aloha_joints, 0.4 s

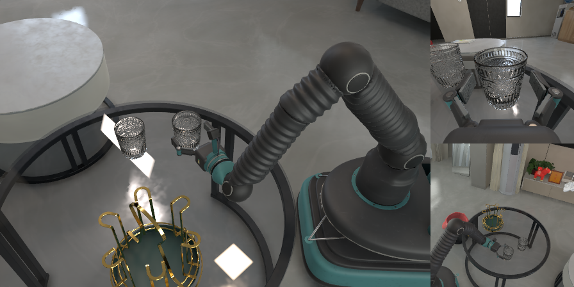R joints -19 34 118 74 -82 153, 654 -34 61, 59 -81 0, -81 -59 0, 96. Torso joints 52. Camera 562 736 855, 1 -68 -74, -100 -3 1
[-0.324, 0.602, 2.058, 1.298, -1.431, 2.676, 1.00, 0.052]

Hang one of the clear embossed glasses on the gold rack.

[-0.287, 0.611, 2.039, 1.263, -1.410, 2.671, 1.00, 0.052]
